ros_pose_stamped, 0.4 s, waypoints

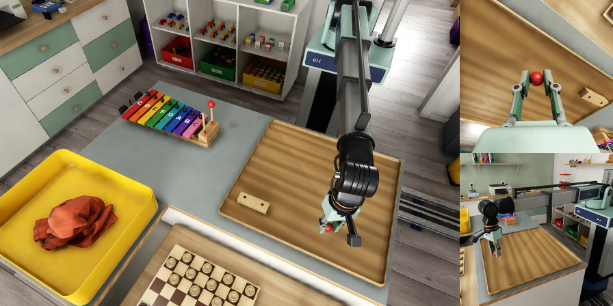R 888 177 80, 0 0 -100, 53 -85 0, 26. Camera 1326 92 812, -58 -29 -76, -45 89 0
pose: {position: {x: 0.8877, y: 0.1769, z: 0.0801}, orientation: {x: 0.962, y: 0.274, z: 0.000, w: 0.001}}
gripper: {position: 0.0258}

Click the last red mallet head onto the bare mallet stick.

pose: {position: {x: 0.8411, y: 0.0457, z: 0.1582}, orientation: {x: 0.982, y: 0.189, z: 0.001, w: 0.001}}
gripper: {position: 0.0014}
